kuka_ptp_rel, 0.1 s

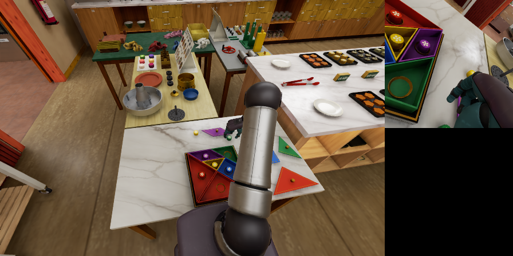R joints 23 61 -15 75 -130 -72 40, 538 -173 80, 0 0 -100, 17 98 0, 29, tips 15 16 125, 15 78 126, 6 43 74, -10 40 66, -21 39 59. Torso joints 723. Base. Camera 19 140 825, 64 -10 -76, -16 -99 0

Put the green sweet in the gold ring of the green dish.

PTP_REL {A1 0.13, A2 1.32, A3 -0.06, A4 -2.12, A5 0.22, A6 -0.44, A7 0.85}
GRIP(29.8)
